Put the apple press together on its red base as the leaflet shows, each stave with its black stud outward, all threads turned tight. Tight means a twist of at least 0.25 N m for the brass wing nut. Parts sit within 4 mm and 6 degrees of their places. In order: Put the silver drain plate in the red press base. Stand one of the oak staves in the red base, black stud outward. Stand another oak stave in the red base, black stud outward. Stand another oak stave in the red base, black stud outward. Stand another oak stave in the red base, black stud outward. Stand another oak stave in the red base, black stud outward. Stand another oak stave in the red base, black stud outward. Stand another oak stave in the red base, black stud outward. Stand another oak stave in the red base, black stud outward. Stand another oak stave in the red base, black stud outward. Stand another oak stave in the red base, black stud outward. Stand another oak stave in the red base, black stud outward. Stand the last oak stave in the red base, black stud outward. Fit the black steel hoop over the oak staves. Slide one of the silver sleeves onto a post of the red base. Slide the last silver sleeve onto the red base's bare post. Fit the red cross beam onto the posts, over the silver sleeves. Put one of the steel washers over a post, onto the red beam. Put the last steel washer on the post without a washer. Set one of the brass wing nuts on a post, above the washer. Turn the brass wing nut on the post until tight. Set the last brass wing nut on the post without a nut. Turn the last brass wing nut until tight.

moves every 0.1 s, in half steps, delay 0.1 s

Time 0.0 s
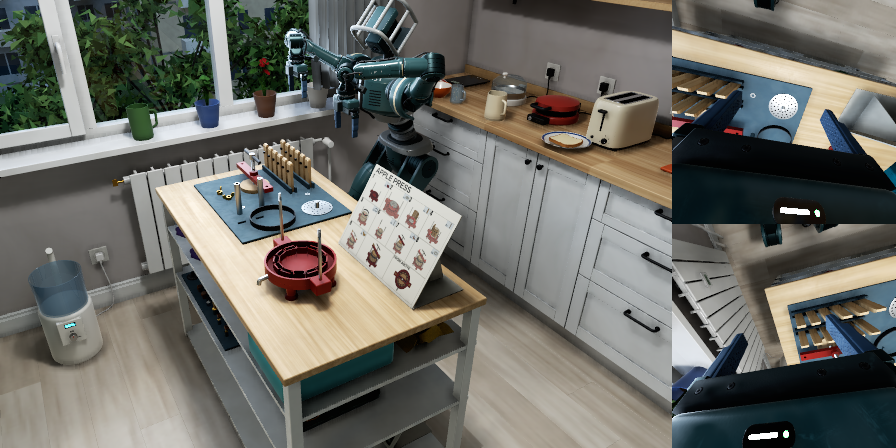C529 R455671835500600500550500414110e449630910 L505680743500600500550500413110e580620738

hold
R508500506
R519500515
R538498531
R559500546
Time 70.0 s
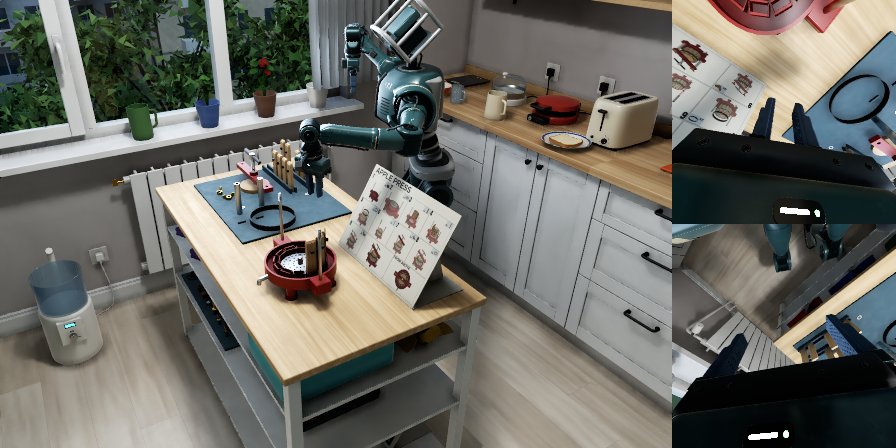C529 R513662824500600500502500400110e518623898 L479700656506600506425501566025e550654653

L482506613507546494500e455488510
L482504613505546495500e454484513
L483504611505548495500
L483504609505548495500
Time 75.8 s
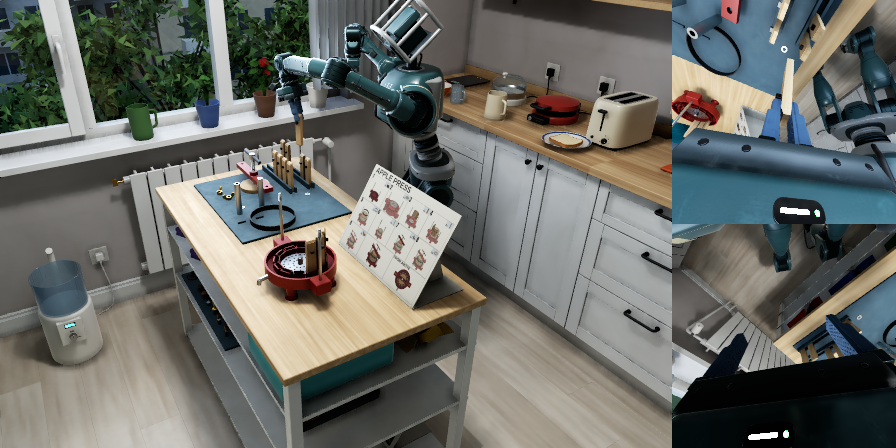C529 R513663824500600500502500400110e518623898 L462674754526594479563500578011e499619708

L523508396500438500500
L523512396498438501500e549504407
L521514397498440501500e553506415
L520512399500440500500e553522415
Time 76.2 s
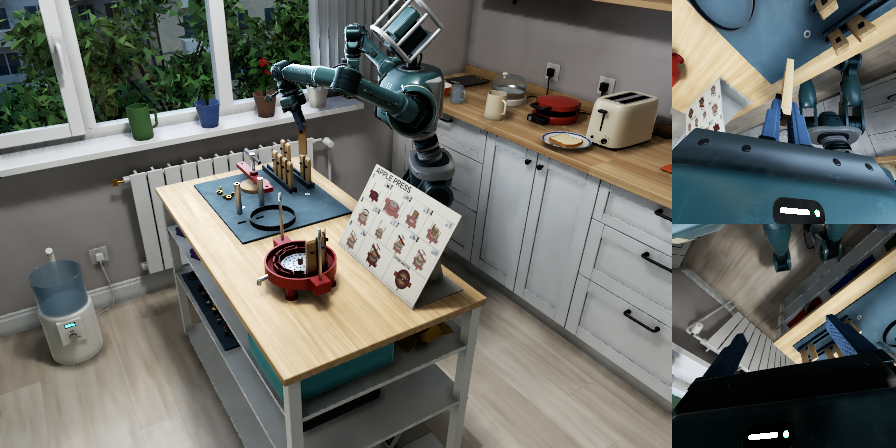C529 R513662824500600500502500400110e518623898 L467676731533594493522500598011e509620688

L520514399500440500500
L519516397500440500500
L519514397500440500500
L517514398500440500500
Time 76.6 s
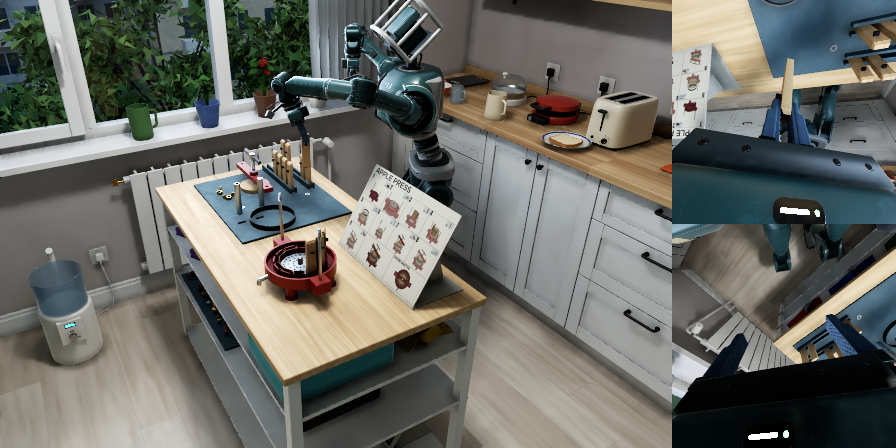C529 R513663824500600500502500400110e518623898 L471679710533594508477499597011e522627671

L517514398498440499500
L517514398498440499500
L515514396498440501500
L515516396501440502500
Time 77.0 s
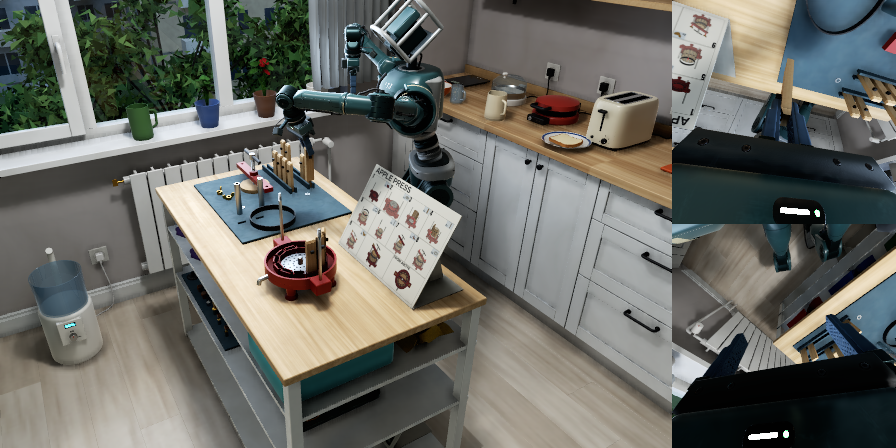C529 R513663824500600500502500400110e518623898 L475682688527594522437500578011e535635661

L515516396500438500500
L515514396498440501500
L514514394498440501500
L514514394500440500500
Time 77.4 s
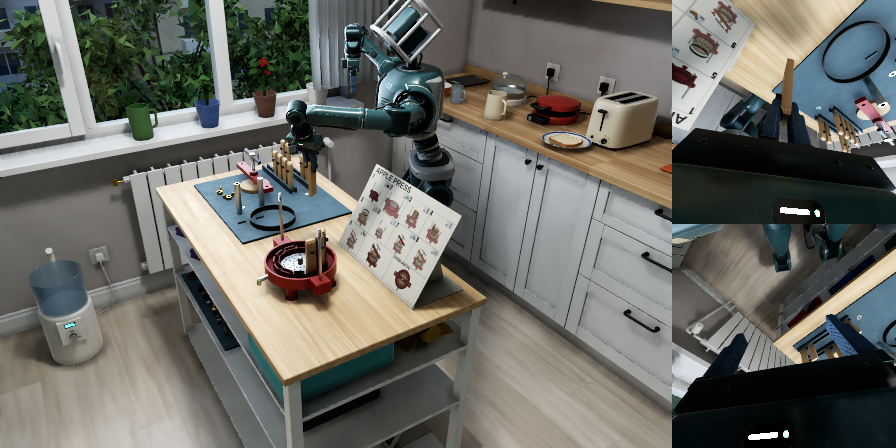C529 R513662824500600500502500400110e518623898 L478685665514594531410500543011e546643655

L514514392500440500500
L514514392498440501500
L514516392498440501500
L512516393498440501500
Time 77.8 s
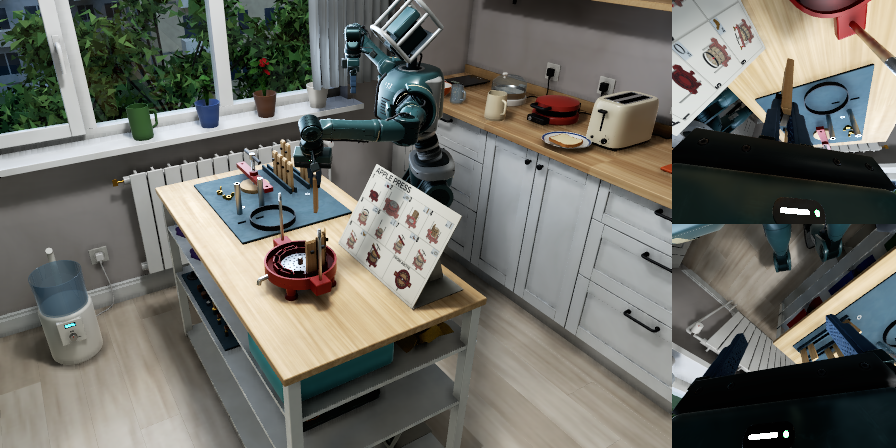C529 R513662824500600500502500400110e518623898 L482689642499594535400500499011e550648654

L512516393498440501500
L511518397498444501500
L508524409498450501500
L504538439498470501500
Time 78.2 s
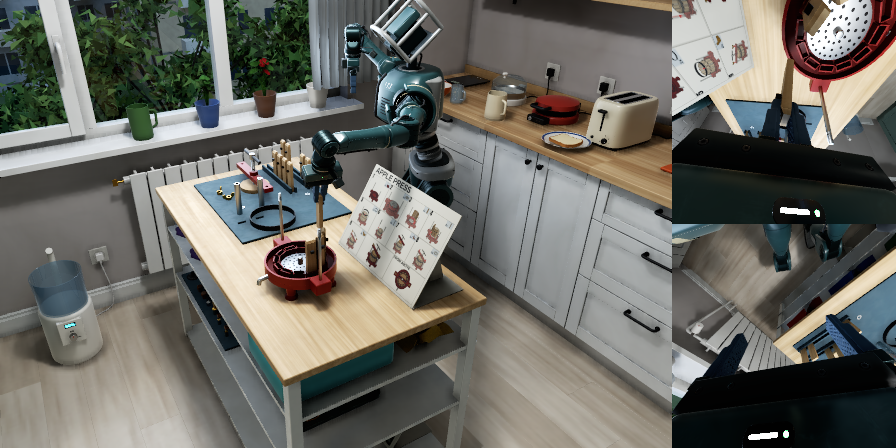C529 R513662824500600500502500400110e518623898 L485693620485594531410500457011e547648654

L500550469500490500500
L499546490
L498530499
L498514501498500501500
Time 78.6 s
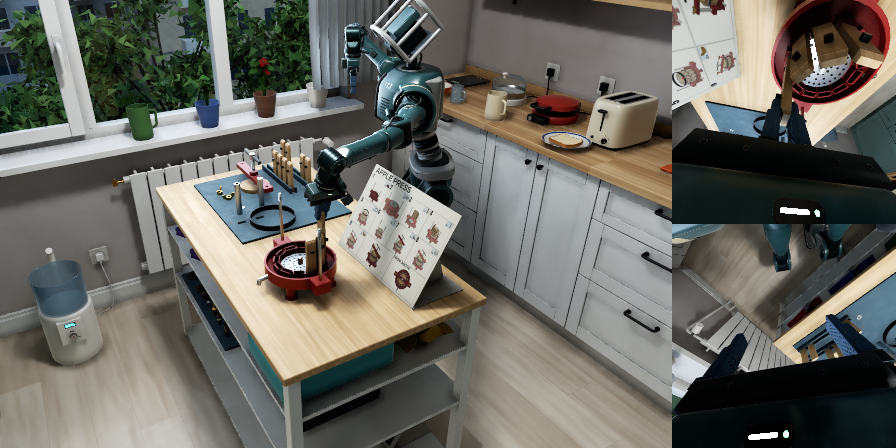C529 R513662824500600500502500400110e518623898 L486702614483594530414500449011e544650655

hold
L500500500
hold
L500502500
L500508500
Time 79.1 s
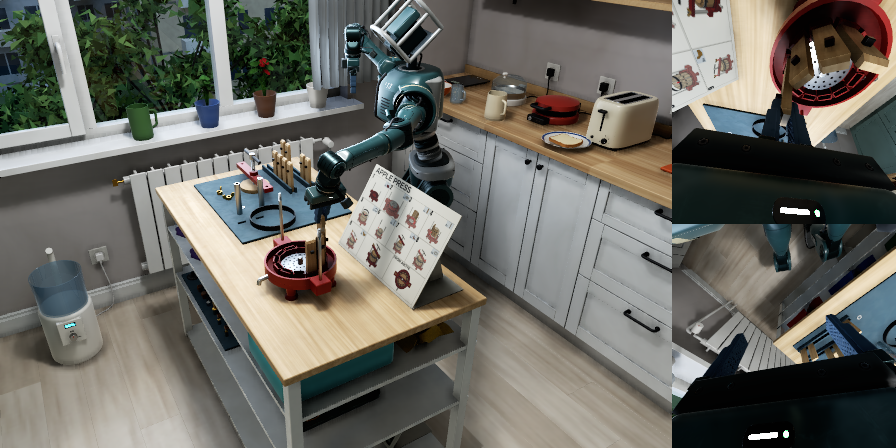C529 R513662824500600500502500400110e518623898 L486703614483594529414500449011e544650655

L500516500502500499500
L500524500
L498528501
L500528500
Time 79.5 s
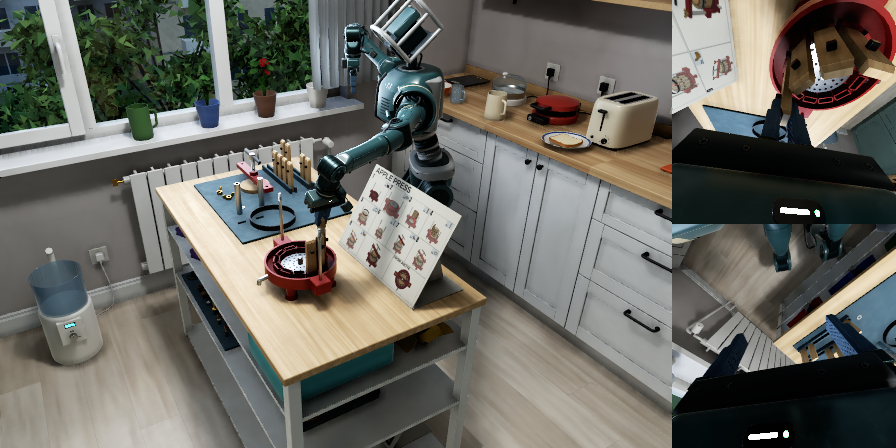C529 R513662824500600500502500400110e518623898 L486707614483594530414500449011e543651655

L500524500
L500514500e504512499
hold
hold
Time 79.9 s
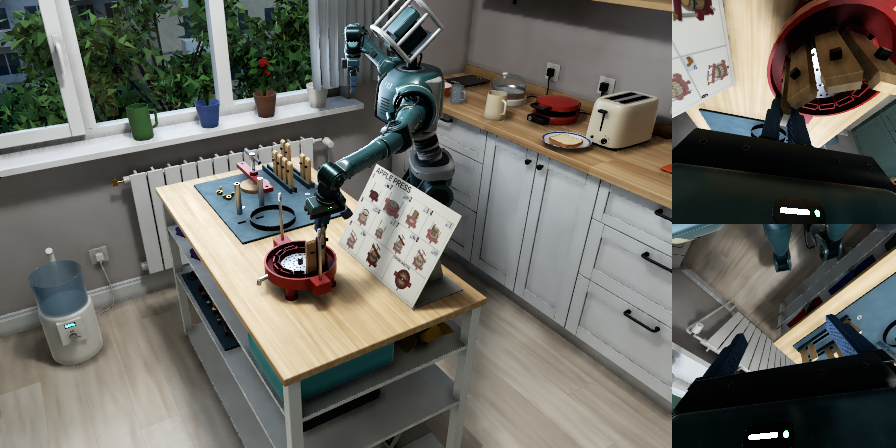C529 R513663824500600500502500400110e518623898 L486711614483594529414500449011e544653655

hold
L500498500500500500514
hold
L500500500
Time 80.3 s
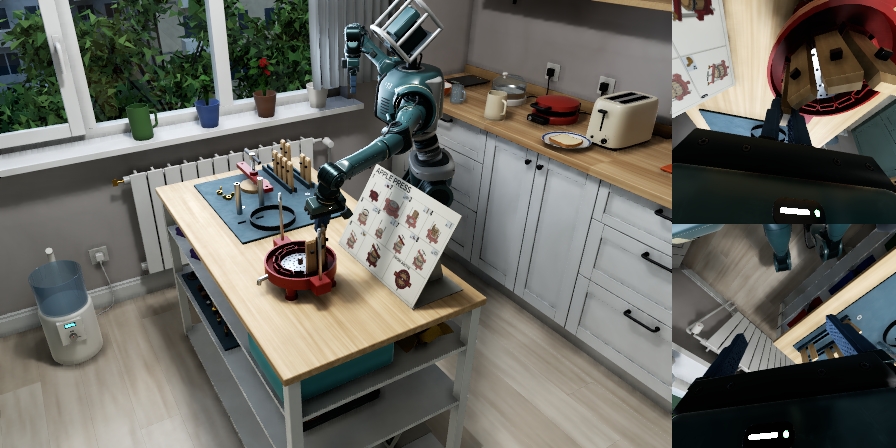C529 R513662824500600500502500400110e518623898 L486711614483594529414500449021e544653655

hold
hold
hold
L500480500
L500458500
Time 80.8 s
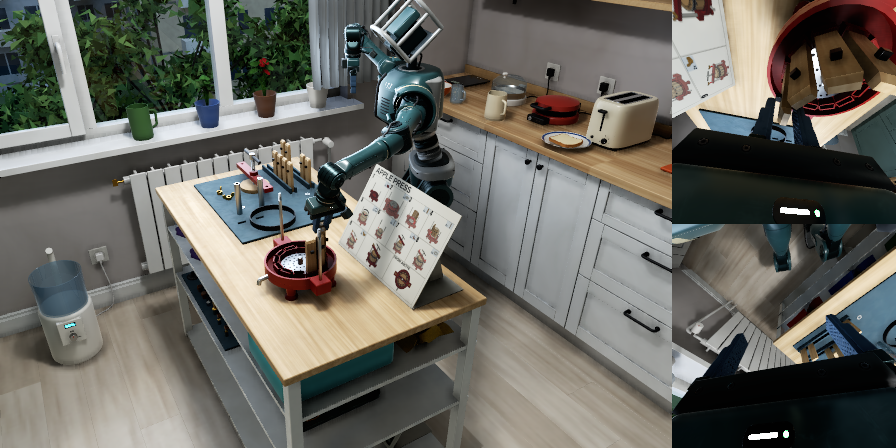C529 R513662824500600500502500400110e518623898 L486711614483594529414500449025e544653655

L500432500
L499418504499502498500
L492428531498510499500
L487452564496520499500
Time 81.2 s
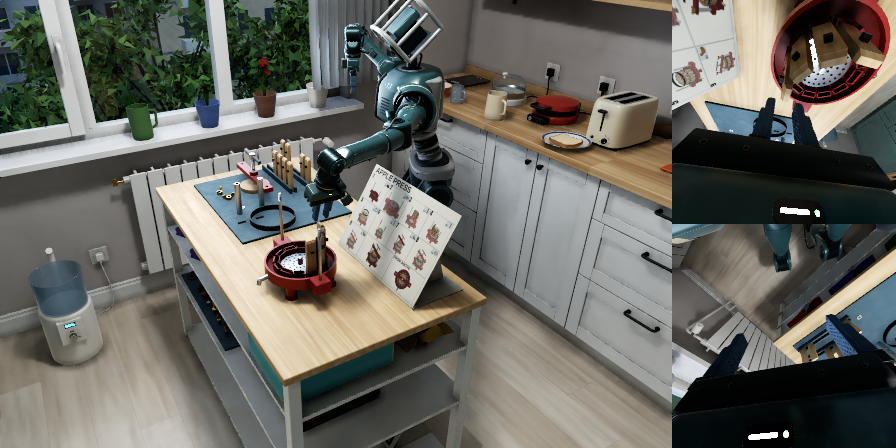C529 R513662824500600500502500400110e518623898 L485696615483594530413500450025e545649655

L485480589495534497500
L481496603493544498500
L479506610493550498500
L479510612493552498500
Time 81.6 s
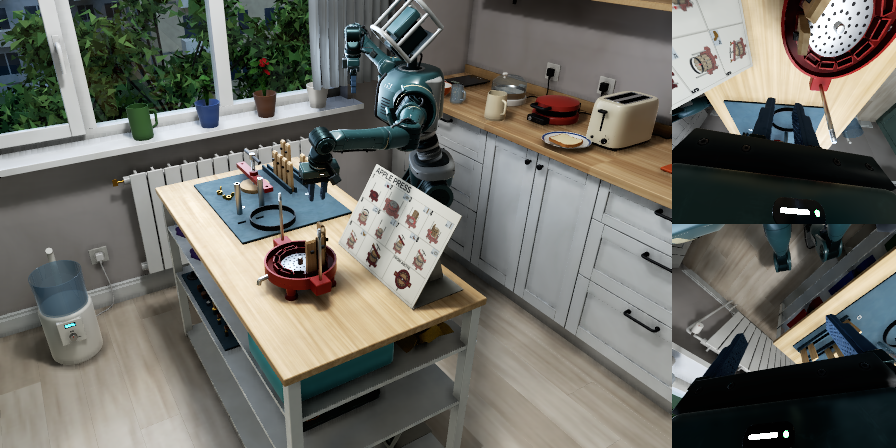C529 R513662824500600500502500400110e518623898 L481692634492596528403500474025e551651653

L479510610493552498500
L477510610494550500500e483486505
L477510610494552500500
L476508608492552502500
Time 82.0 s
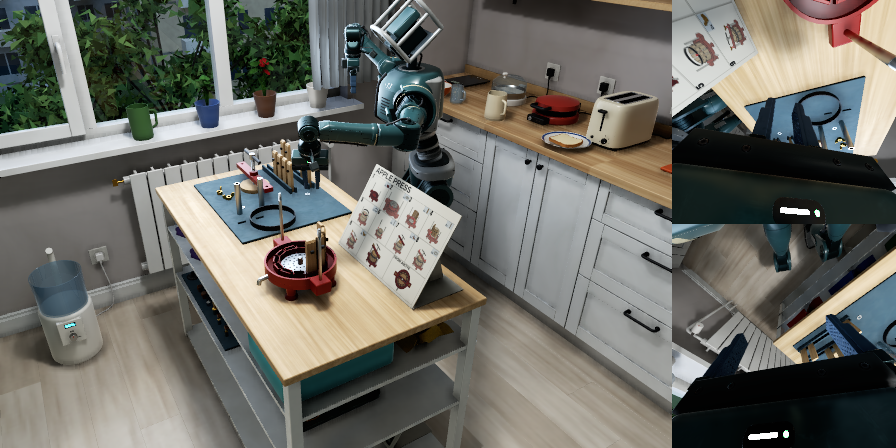C529 R513662824500600500502500400110e518622898 L476694657503597523401500511025e548649654

L476510608492550502500
L476510608494550502500
L474510609495550504500e446472521
L474508607495550504500e443470526
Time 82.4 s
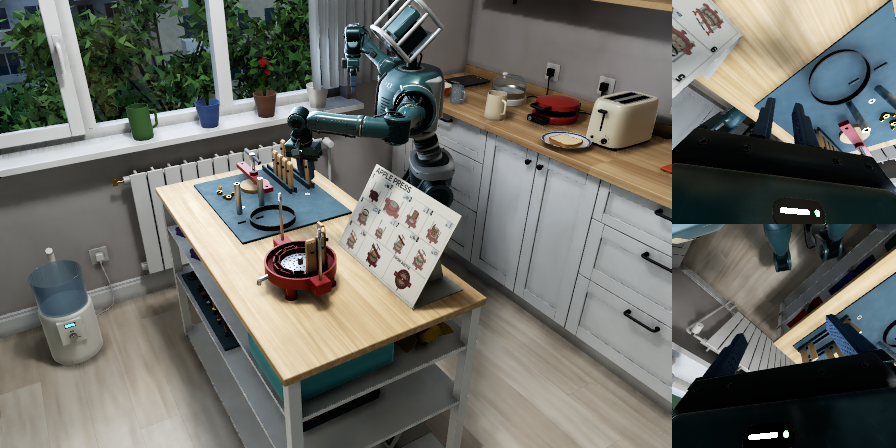C529 R513662824500600500502500400110e518622898 L471696680509599515412501548025e538644657

L474506607495550505500e440472531
L474508607495550505500
L474510607496550507500
L474508607496550507500
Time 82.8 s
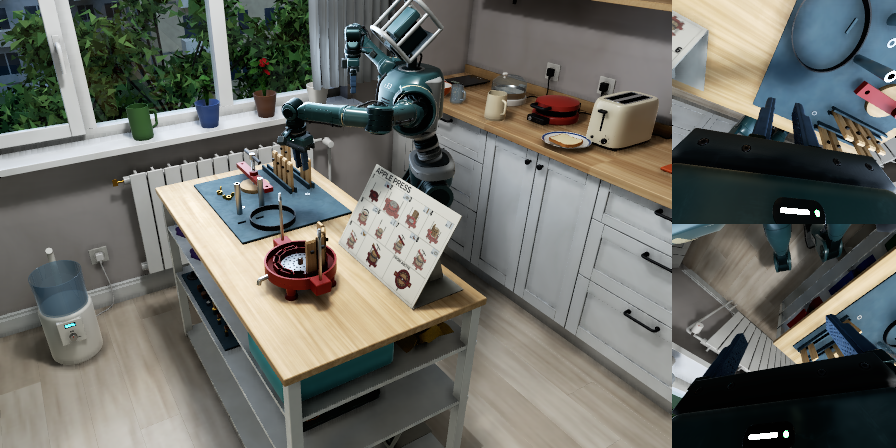C529 R513662824500600500502500400110e518623898 L465697703509599507435501576025e524639665

L474508607496550507500
L472508608498550507500e435482558
L472508608498550509500e437484563
L471506610500550508500e438488569
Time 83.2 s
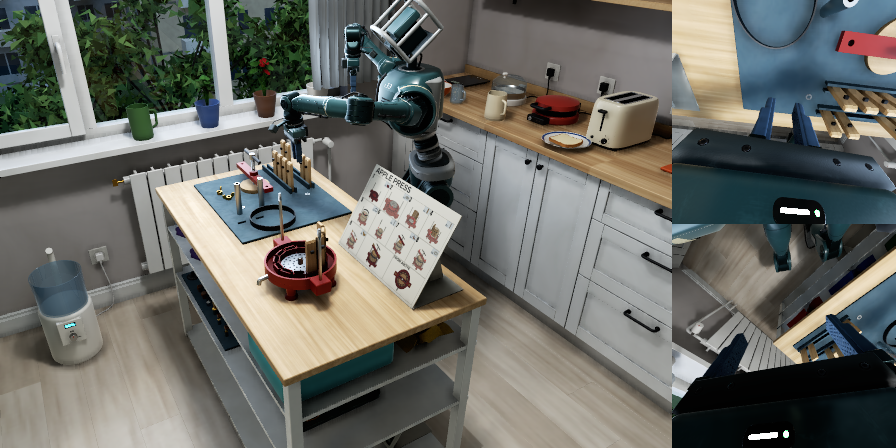C529 R513662824500600500502500400110e518622898 L459699726505600501468501595025e510635678

L472508609500550508500
L472508609500550508500
L471508610501552510500
L471506610503550510500
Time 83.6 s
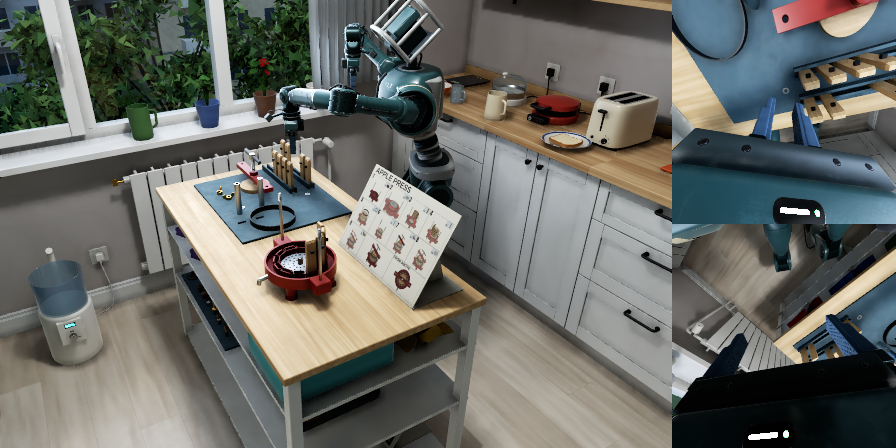C529 R513662824500600500502500400110e518622898 L453701749499600499505501600025e498635694

L471508610503550510500
L473508611505550509500
L473506611504550507500
L471506612504550507500
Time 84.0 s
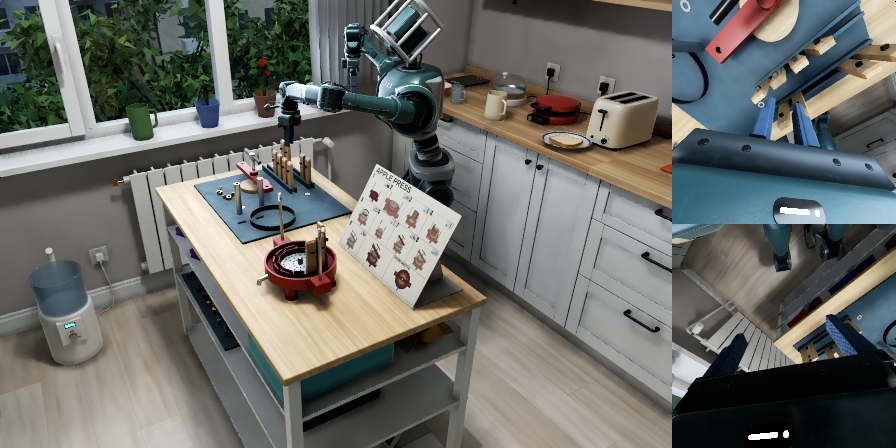C529 R513662824500600500502500400110e518622898 L447702773493600503541500591025e490638712

L472508614507550509500e482516592
L473508611507550509500
L473508611506550507500
L472512609508548506500
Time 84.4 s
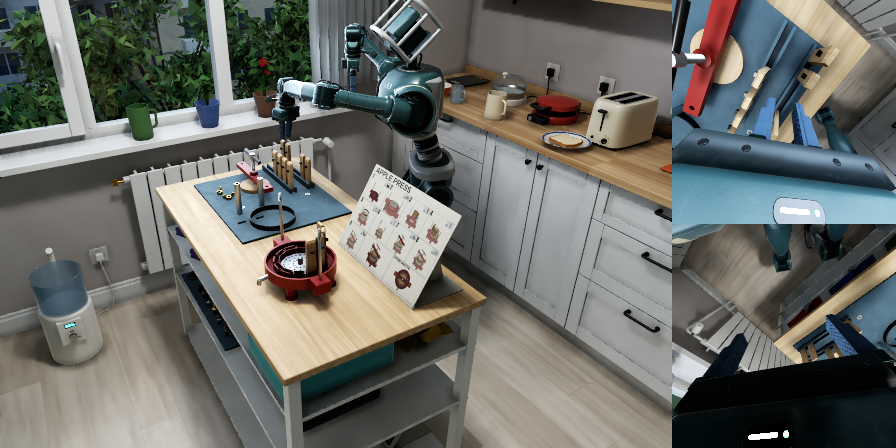C529 R513662824500600500502500400110e518623898 L441704797491599509571500570025e487643733

L477528589507536504500
L483540565505520503500
L489538534503508503500
L495530512501502502500
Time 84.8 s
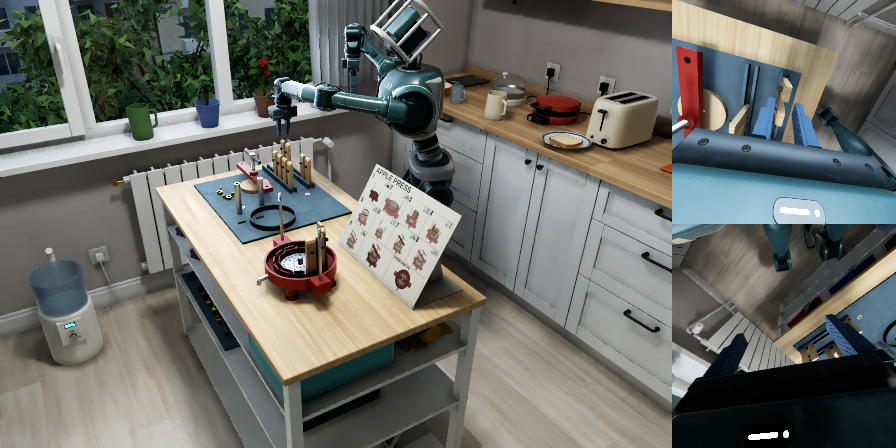C529 R513662824500600500502500400110e518623898 L437710815492599515586499552025e488651749

L498516499
hold
hold
L500500500
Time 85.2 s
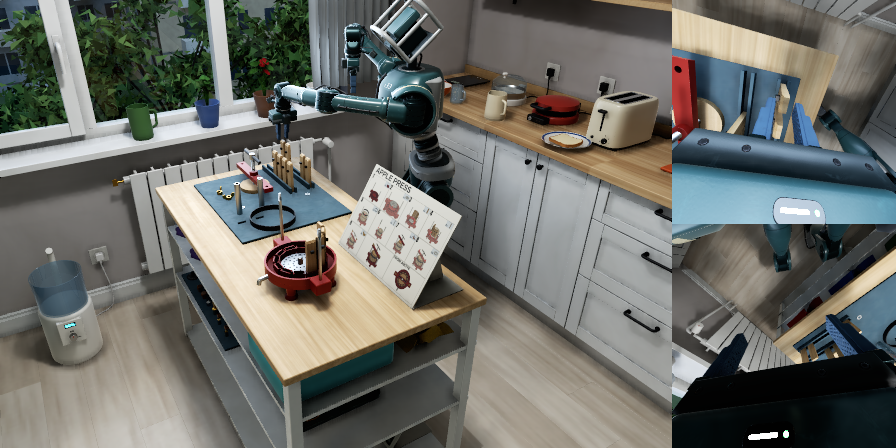C529 R513662824500600500502500400110e518623898 L436713815491598515586500552025e488652749

L500502500
L500510500
L500520500
L500532500
L500538500
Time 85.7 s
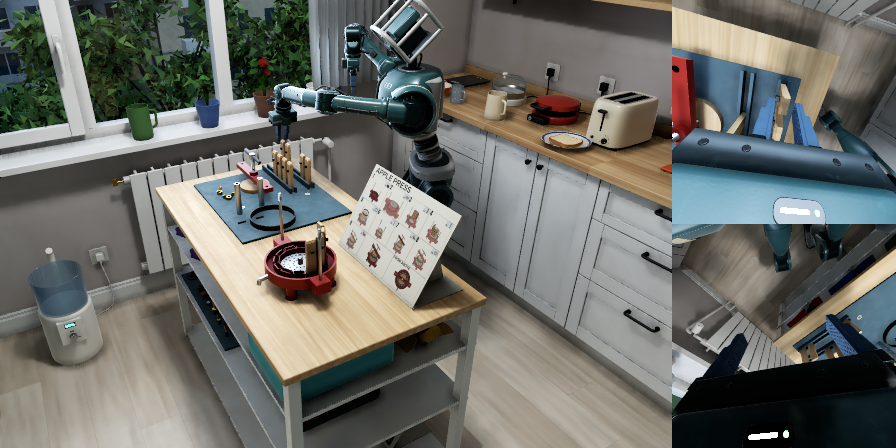C529 R513662824500600500502500400110e518623898 L436716815491598515586500552025e488654749

L500532500
L500524500
L500512500
hold
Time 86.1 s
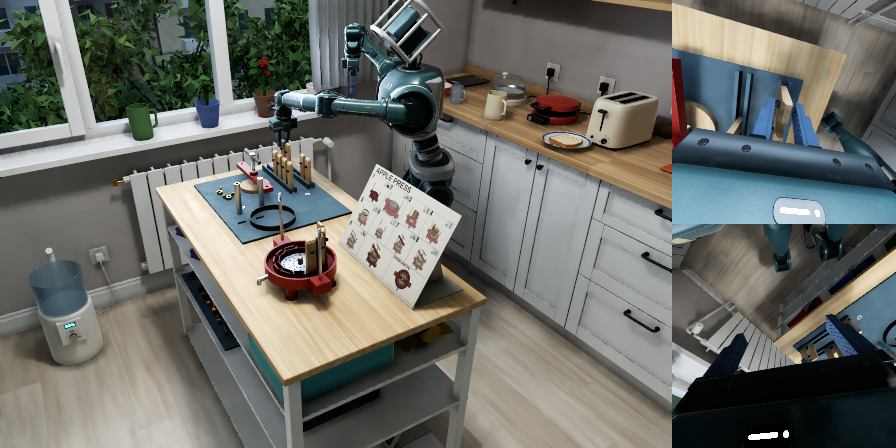C529 R513662824500600500502500400110e518623898 L436722815491598515586500552025e488657750

hold
L500500500500500500475
hold
hold
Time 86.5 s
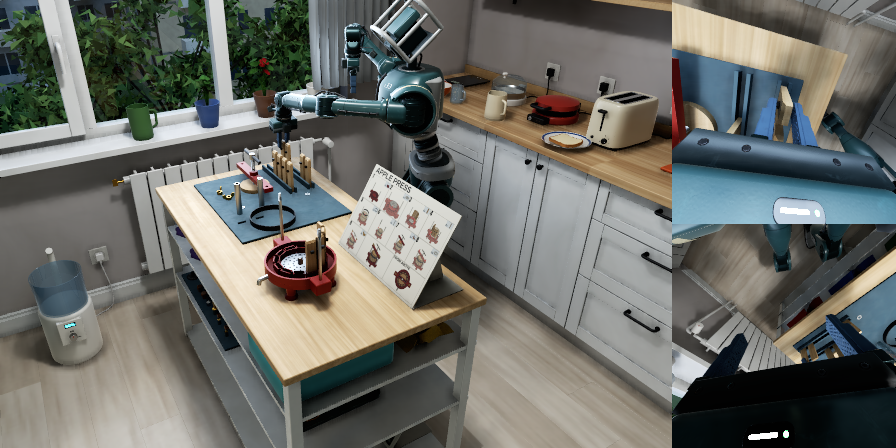C529 R513662824500600500502500400110e518623898 L436722815491598515586500552013e488657749

hold
hold
hold
L500480500
L500458500
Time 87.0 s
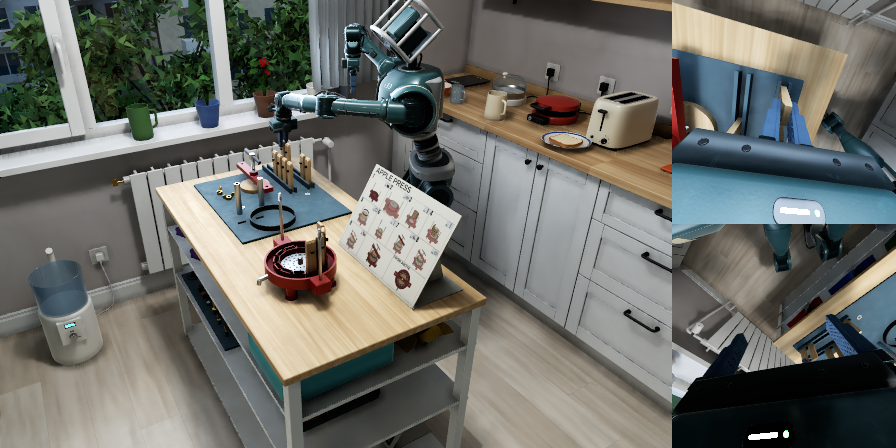C529 R513662824500600500502500400110e518623898 L436722815491599515586500552011e488656749

L499426498
L499404498
L499390498
L499388498498500501500
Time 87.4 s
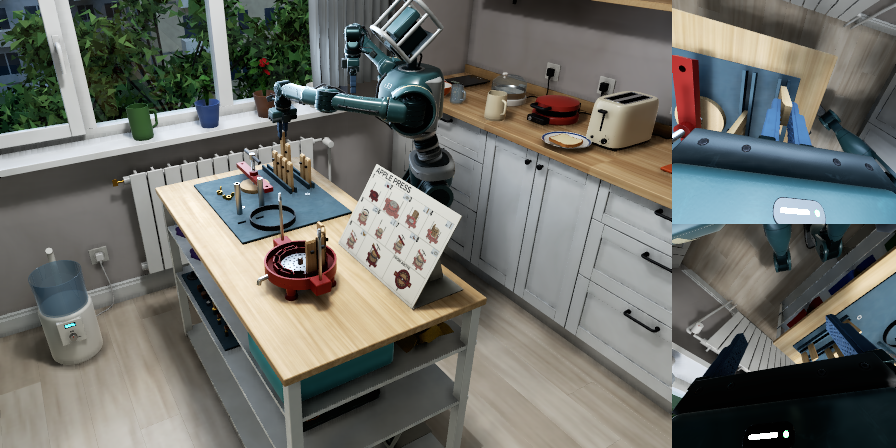C529 R513662824500600500502500400110e518623898 L436705815491598515586500552011e489647748

L502394491
L504402478500496500500
L511428443500482500500
L517454412500466500500
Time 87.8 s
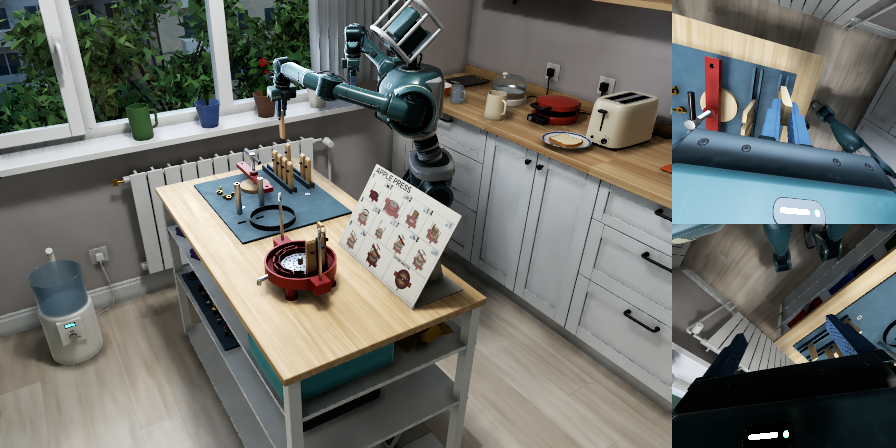C529 R513663824500600500502500400110e518623898 L437683811490598515584501554011e490636743

L519482391500450500500
L522498386499442498500e511468383
L522508386499438498500
L522510386499436498500
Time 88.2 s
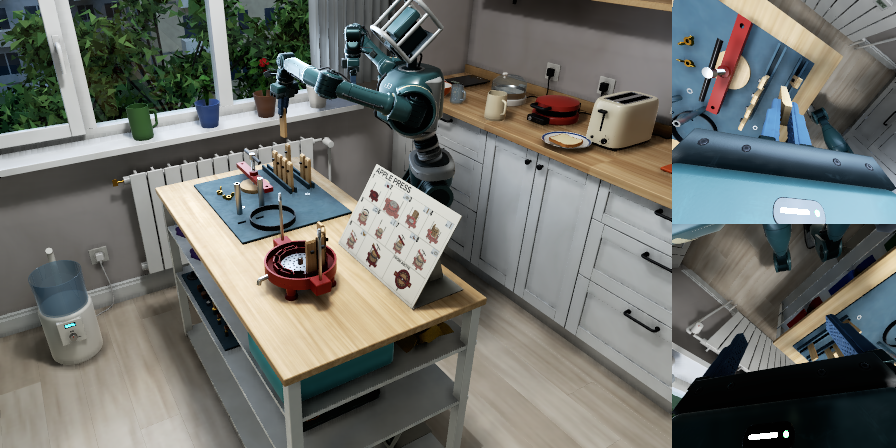C529 R513662824500600500502500400110e518622898 L442679789485598510559501581011e492629719

L522512384499436498500
L522510386499438498500
L522510386500436500500
L524510385500436500500
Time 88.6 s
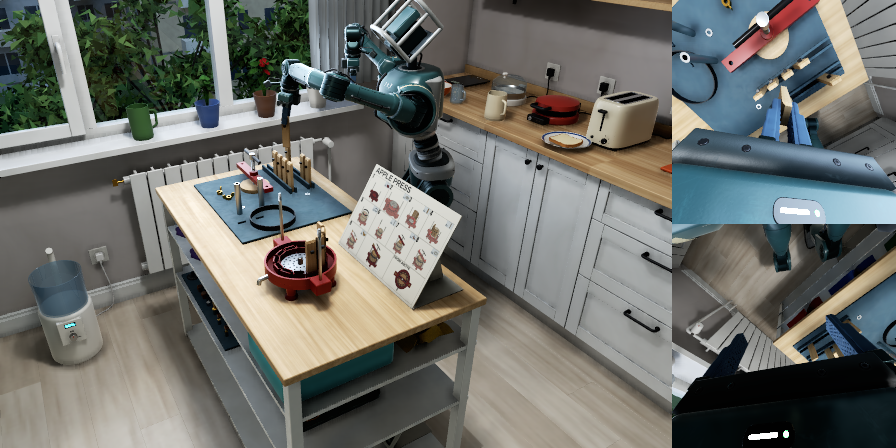C529 R513663824500600500502500400110e518622898 L446681765482598503517500599011e499627699

L524510385500438500500e546494427
L522510386498438499500
L523510388499438498500
L525508387499436498500
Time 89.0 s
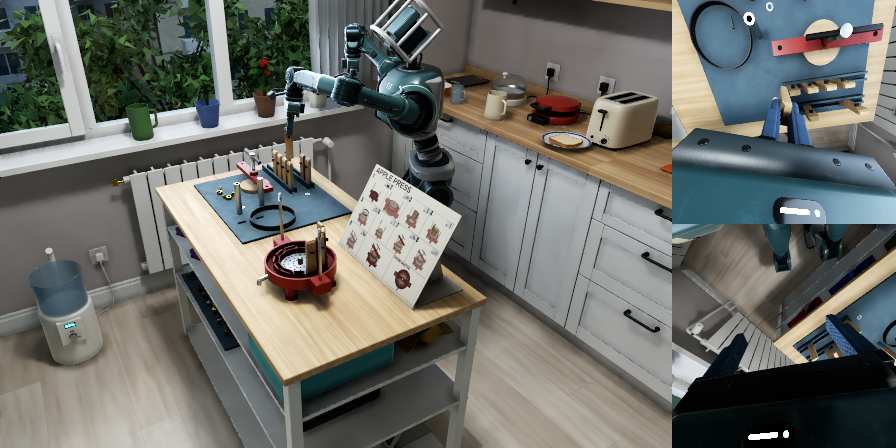C529 R513663824500600500502500400110e518623898 L451683741483598495471500596011e509627683

L525508387500438500500
L525508387498438501500
L525508387498438501500e553510452
L525508387499438498500
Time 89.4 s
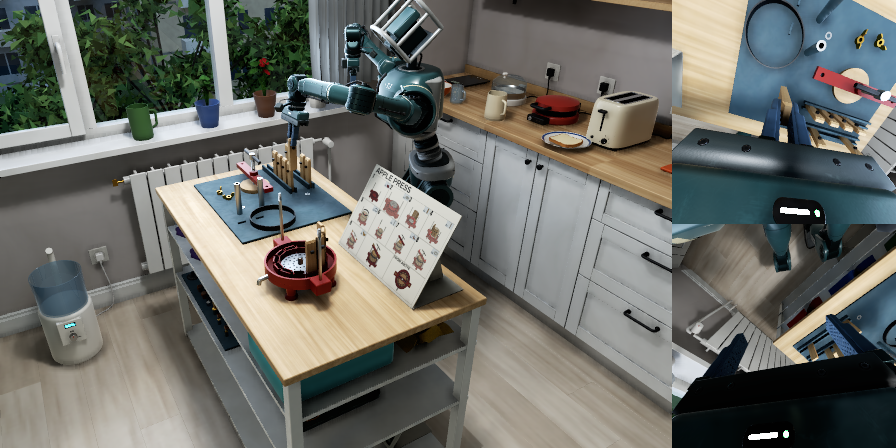C529 R513662824500600500502500400110e518623898 L457685716487598488431500573011e520630671

L525508387500438500500
L523508390500438500500
L523506390498438501500
L525508389498438499500
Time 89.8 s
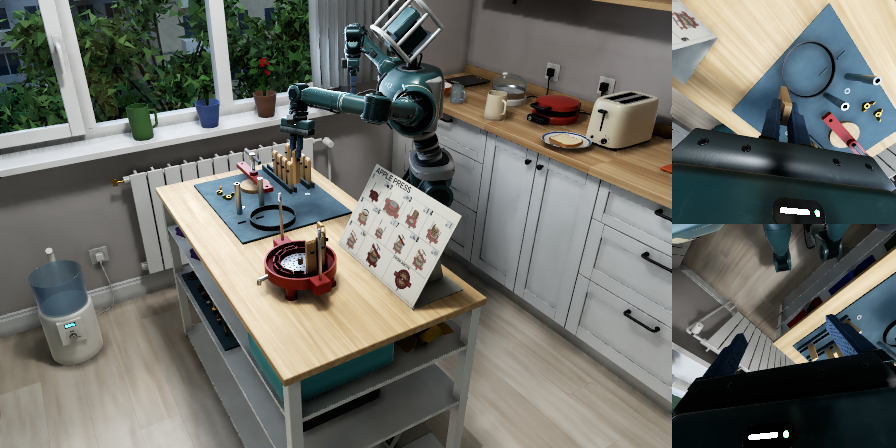C529 R513662824500600500502500400110e518623898 L462687693494599484406499534011e531635662

L525508389498438501500
L525508389500438500500e540522479
L526508391500438500500e535516484
L526508391500438500500
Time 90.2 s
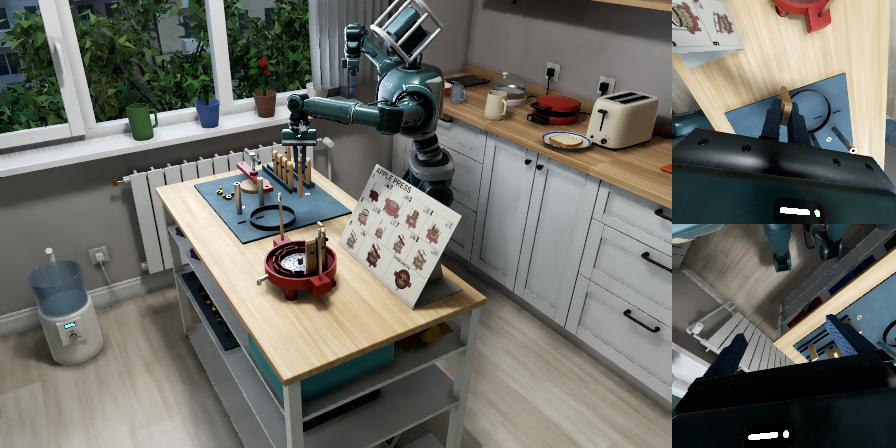C529 R513662824500600500502500400110e518623898 L468689669502599483401500489011e540640658

L523508390498438501500
L523508390498438501500
L526508391498438501500
L524508392498438501500
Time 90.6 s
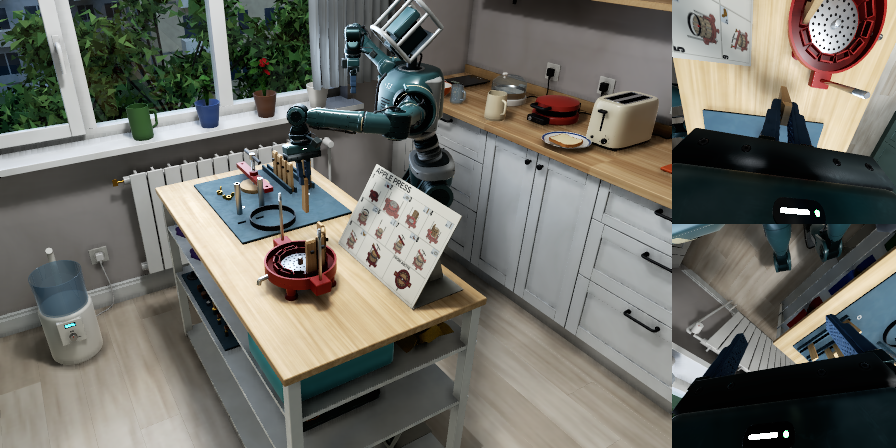C529 R513662824500600500502500400110e518623898 L474691646509599486416500445011e543644656

L524512392500438500500
L521518398500442500500
L515536421498462501500
L509548450498482501500
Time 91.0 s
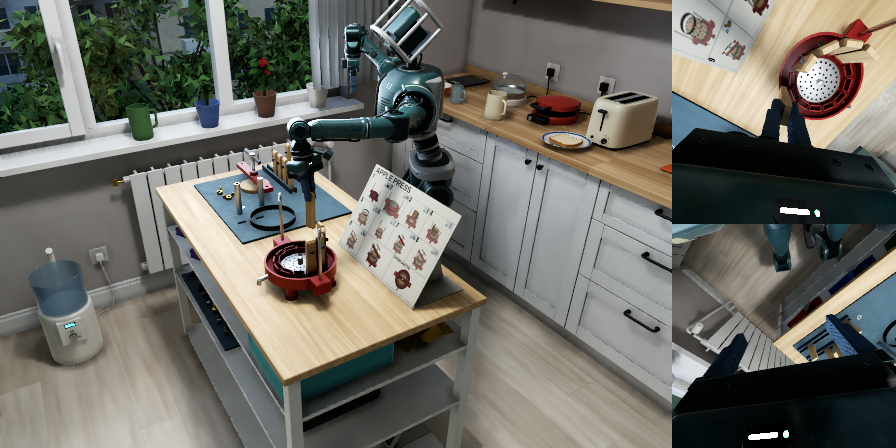C529 R513662824500600500502500400110e518623898 L479694624515599492447501415011e540645657

L504546476
L500532492
L498516501
L499506502500500500500
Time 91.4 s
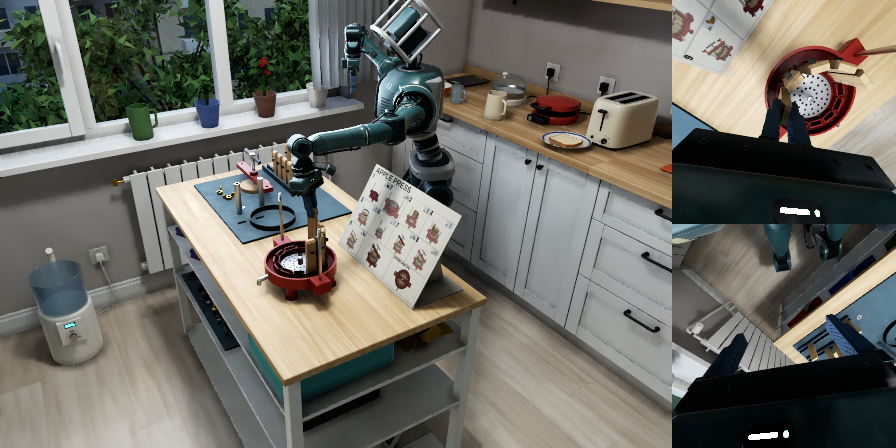C529 R513662824500600500502500400110e518623898 L480703619515598491451500413011e539647657

hold
hold
L500506500
L498512501502500499500
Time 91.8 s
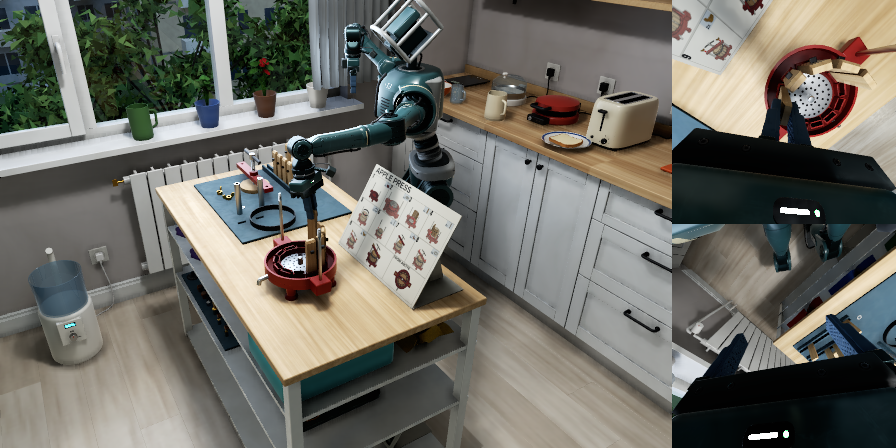C529 R513662824500600500502500400110e518623898 L480703619515598491451500413011e539647657

L499516502
L499516502
L500522500
L502526499501500502500
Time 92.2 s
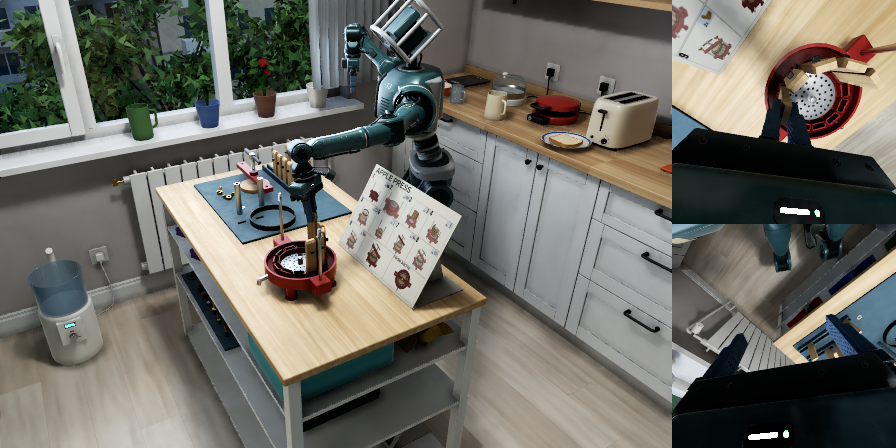C529 R513662824500600500502500400110e518623898 L480707619515598492451501413011e538648657

L500522500
L500516500
hold
hold
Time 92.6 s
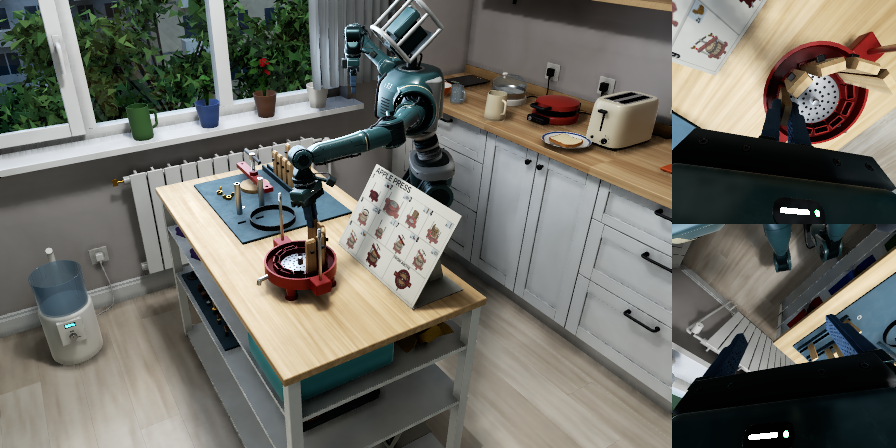C529 R513662824500600500502500400110e518623898 L480711619515599492451500413011e539649657

hold
L500500500500500500514
hold
hold
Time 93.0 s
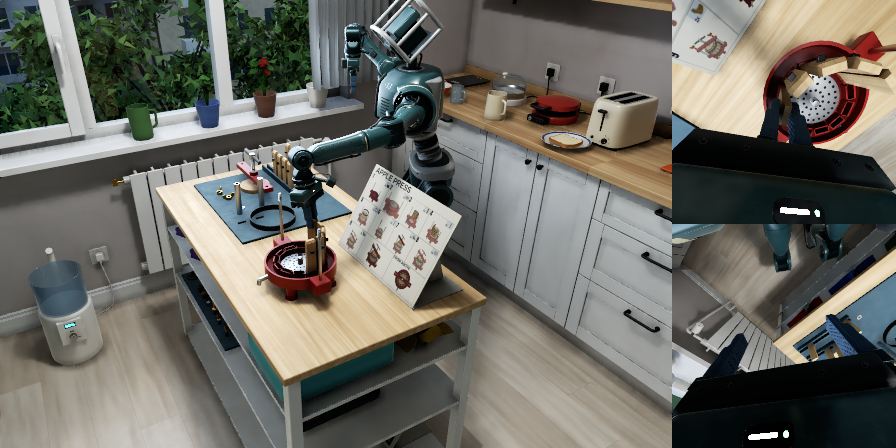C529 R513662824500600500502500400110e518623898 L480711619515599492451500413023e539649657

hold
hold
hold
L500482500
L500460500
